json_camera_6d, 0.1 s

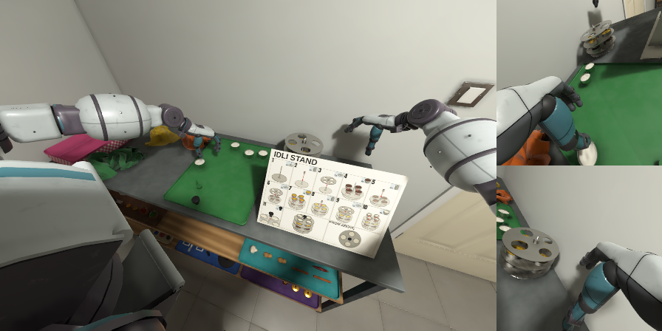R 501 -115 752, -6 57 82, -27 -80 53, 119, tips 21 -14 152, 30 130 154, 6 130 154. L -200 -72 838, 1 72 69, -81 41 -42, 66, tips 21 -15 153, 34 -101 155, 9 -101 154. Base. Head 42 43. Camera 629, 0 -73 -69
{"right": {"position": [0.501, -0.115, 0.752], "rotation": [-0.962, 0.191, -0.198, -0.269, -0.802, 0.534], "gripper": 0.119, "thumb": [0.021, -0.014, 0.152], "index": [0.030, 0.130, 0.154], "middle": [0.006, 0.130, 0.154]}, "left": {"position": [-0.200, -0.072, 0.838], "rotation": [0.587, 0.555, -0.589, -0.809, 0.411, -0.420], "gripper": 0.066, "thumb": [0.021, -0.015, 0.153], "index": [0.034, -0.101, 0.155], "middle": [0.009, -0.101, 0.154]}, "base": [0.000, 0.000, 0.000], "head": [0.735, 0.758]}

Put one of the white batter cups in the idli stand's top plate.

{"right": {"position": [0.501, -0.114, 0.753], "rotation": [-0.962, 0.190, -0.198, -0.268, -0.801, 0.535], "gripper": 0.119, "thumb": [0.021, -0.014, 0.152], "index": [0.030, 0.130, 0.154], "middle": [0.006, 0.130, 0.155]}, "left": {"position": [-0.243, -0.060, 0.845], "rotation": [0.588, 0.554, -0.589, -0.809, 0.408, -0.424], "gripper": 0.066, "thumb": [0.021, -0.015, 0.153], "index": [0.034, -0.101, 0.155], "middle": [0.009, -0.101, 0.154]}, "base": [0.000, 0.000, 0.000], "head": [0.735, 0.757]}
